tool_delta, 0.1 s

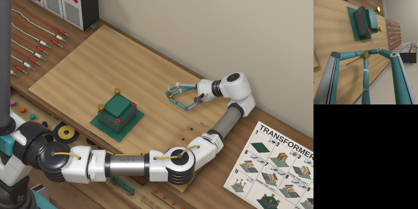R 142 1395 1076, -73 62 28, -9 -50 86, 12, tips 0 -11 198, 13 7 199, -9 6 198. Base. Camera 2343, 5 80 59, 100 -6 0

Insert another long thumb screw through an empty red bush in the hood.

R562515533482525508488t500512496i478486491m517494494 B500500500
